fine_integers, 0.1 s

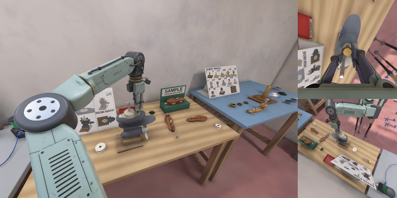R 760 -86 1042, 0 0 -100, -93 -37 0, 24. Base. Head -14 29. Camera 244 -22 1374, 85 -21 -49, -24 -97 0
76041,-8640,104156,26005,-17621,-38,2373,0,0,0,-2463,5117

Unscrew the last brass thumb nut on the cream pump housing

76047,-8559,104252,25928,-17734,-38,3793,1,2,1,-2463,5117
